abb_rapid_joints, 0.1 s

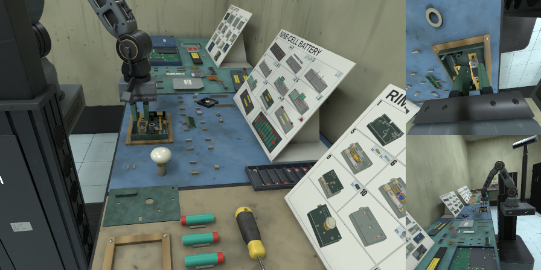R joints 111 18 131 0 31 69, -63 -314 874, 0 0 -100, 1 100 0, 20. Torso joints 479. Base. Camera -770 -372 1225, 85 -15 -51, -15 -99 4
MoveAbsJ [111.2,17.9,130.6,-0.3,31.5,69.4], vmax, fine, tool0;
g_MoveTo 20.1;
Set_torso [478.8];
Set_base [0.0,0.0,0.0];

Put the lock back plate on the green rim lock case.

MoveAbsJ [112.0,17.6,130.5,-0.3,31.8,65.5], vmax, fine, tool0;
Set_base [0.2,0.0,0.0];
